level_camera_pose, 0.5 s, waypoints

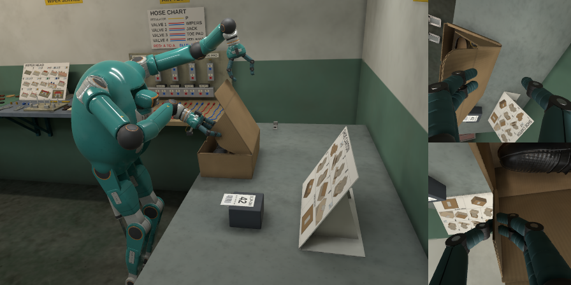R -9 530 1431, 86 47 -21, 27 -5 96, 0, tips 0 -13 144, 12 2 145, -12 3 145. L 118 340 1695, 26 96 -7, 96 -25 11, 72, tips 0 45 146, 12 -44 146, -12 -44 147. Base. Camera 735, -2 37 93, 100 6 0
R498632608586547479527495596000t500500500i500500500m500500500 L529585674526596493596475511072t500500500i500500500m500500500 B500500500

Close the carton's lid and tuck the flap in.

R498633608t500517492i500488494m500489495 L524585649522597494595477481079t500503500i500497500m500497500
